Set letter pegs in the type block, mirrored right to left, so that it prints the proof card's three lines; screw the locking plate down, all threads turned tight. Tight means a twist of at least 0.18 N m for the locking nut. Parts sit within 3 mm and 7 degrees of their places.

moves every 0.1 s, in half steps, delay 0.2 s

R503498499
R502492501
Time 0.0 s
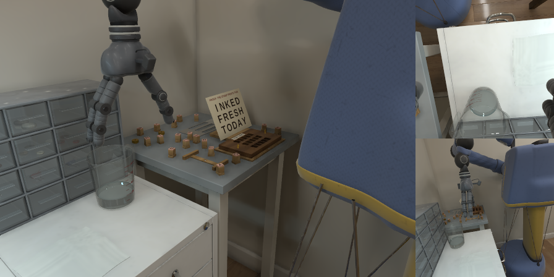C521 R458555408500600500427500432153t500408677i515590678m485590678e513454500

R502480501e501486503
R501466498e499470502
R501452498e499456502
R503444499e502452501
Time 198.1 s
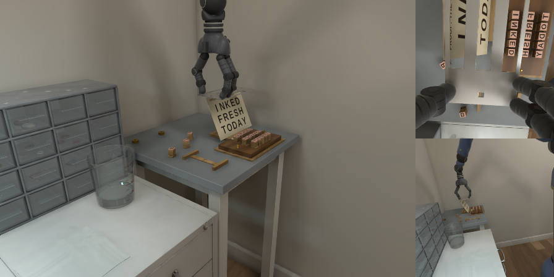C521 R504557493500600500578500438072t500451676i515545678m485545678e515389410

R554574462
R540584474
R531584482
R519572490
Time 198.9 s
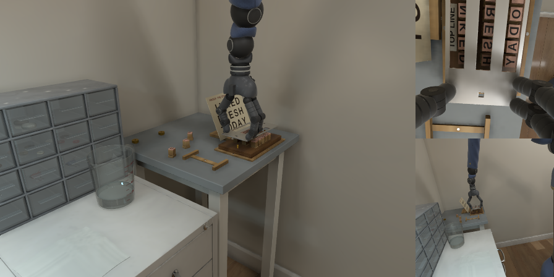C521 R522587480500600499578499438072t500451676i515545678m485545678e514404421

R502496499502500499500
hold
R503500498
R507502496502498499500
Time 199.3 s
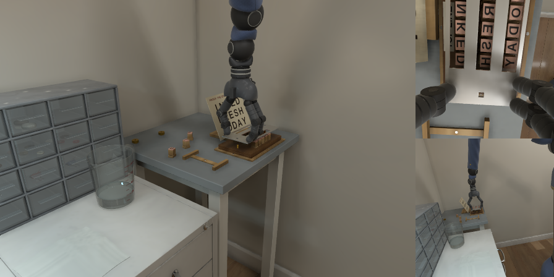C521 R522588480500600500578499438072t500451676i515545678m485545678e514404422

R506502494
R502502496502500499500
R502502499
R503502501
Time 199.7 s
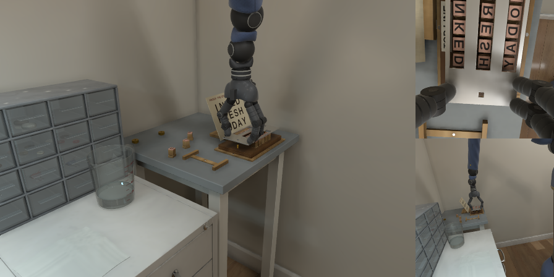C521 R523589479501600500579499438072t500451676i515545678m485545678e513405422

R502502499
R503502498
R503504498
R502504499
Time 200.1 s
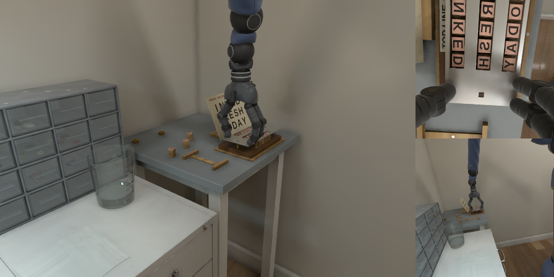C521 R523590479501600500579499438072t500451676i515545678m485545678e513406422

R502506499
R502506499
R502506499
R502506499
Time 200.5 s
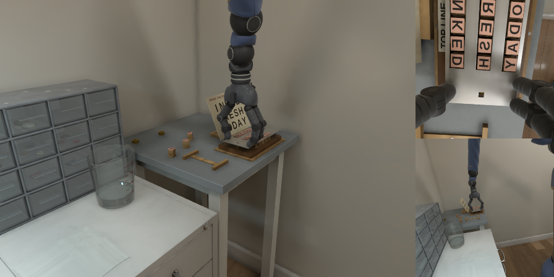C521 R523592479501600500579499438072t500451676i515545678m485545678e513407423

R503506498
R503504498
R502504499
R502502499
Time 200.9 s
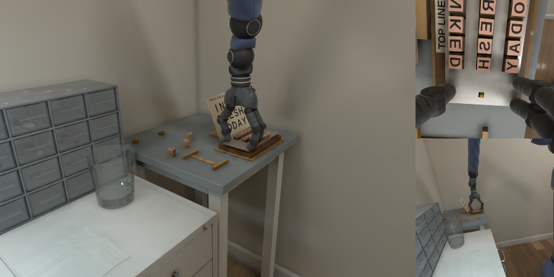C521 R523594479501600500579499438072t500451676i515545678m485545678e513409424

R502502499
hold
R502500499
hold
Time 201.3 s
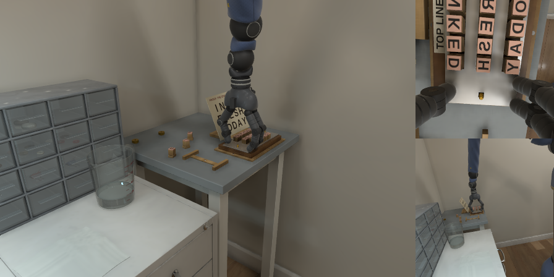C521 R523595479501600500579499438072t500451676i515545678m485545678e513410425

hold
Rt500523496i500482496m500482497
Rt500513499i500491499m500491499
Rt500501500i500503500m500503500
Rt500495500i500507499m500507500
Rt500494500i500508499m500508500
Rt500493500i500506500m500508500
Ri500502500m500503500
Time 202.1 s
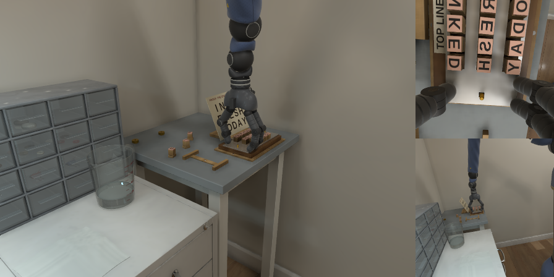C521 R523595479502600501579499438077t500450676i515549678m485549678e513410425

Rt500496500
R502496499t500497501m500499500
R502490499t500498501
R502482499t500500501e493502497
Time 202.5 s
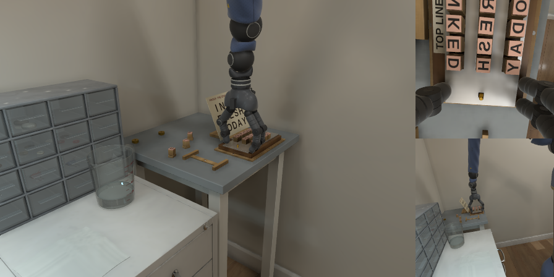C521 R523595479501600501579499438086t500444676i515553678m485553678e513410425

R502474499t500502500
R502474499
Rt500502499
hold
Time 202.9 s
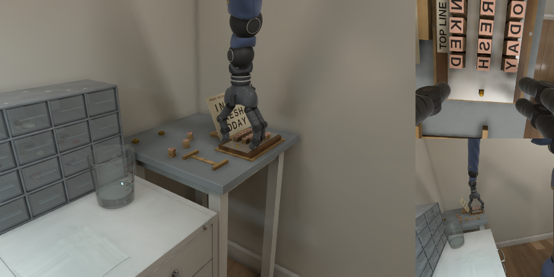C521 R523592479502600501579499438086t500444677i515553678m485553678e512408423

Rt500501500
hold
Rt500499501i500501501m500501501
Rt500490503i500510503m500510503
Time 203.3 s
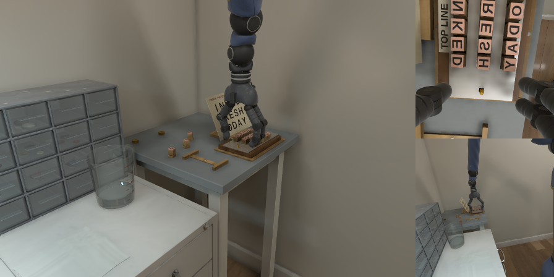C521 R523591479502600501579499438085t500446676i515553678m485553678e512407423

Rt500481504i500518503m500518503
Rt500471501i500529500m500529500
Rt500473497i500527497m500527497
Rt500484497i500518497m500518497
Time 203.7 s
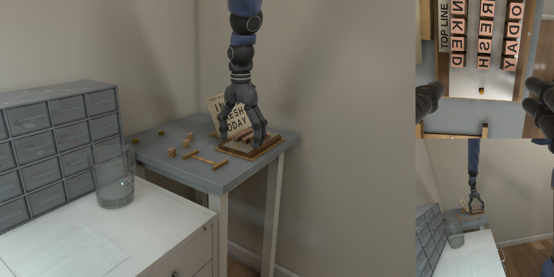C521 R523591479502600501579499438114t500431680i515567681m485567681e512407423

Rt500492497
hold
Rt500498499i500501500m500501500
R501492497t500507500i500492500m500492500
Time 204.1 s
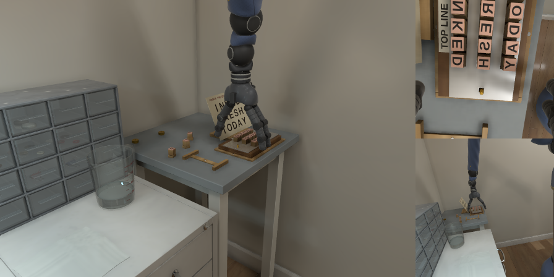C521 R523591479502600501579499438153t500409677i515590678m485590678e512407423

R494484499t500513500i500488500m500488500
R486478500500498500500t500512500i500489500m500489500
R475478502500496500500t500509500i500489500m500489500
R462482501500492500500t500506500i500489500m500489500
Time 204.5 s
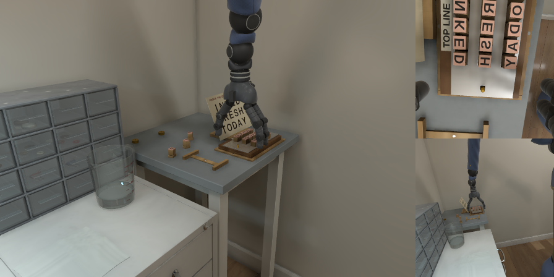C521 R522589479502600501579499438139t500418677i515580678m485580678e512406422

R451486501500486500500t500506500i500489500m500489500
R443490504500480500500t500506500i500489500m500489500
R438494505498476501500t500507500i500489500m500489500
R437498503498474501500t500507500i500489500m500489500
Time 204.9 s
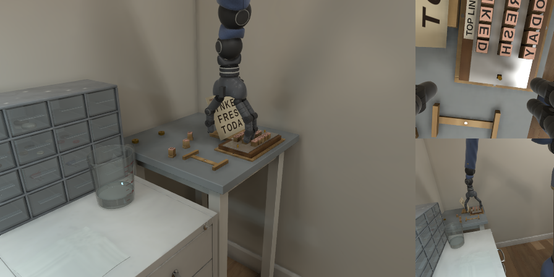C521 R513586480502600501583499445118t500427677i515567678m485567678e510404419

R437500503500474500500t500508500i500489500m500489500
R438500505500472500500t500509500i500488500m500489500
R442500507498470501500t500509499i500488495m500488495e469528501
R443502511499468503500t500509500i500488490m500488490
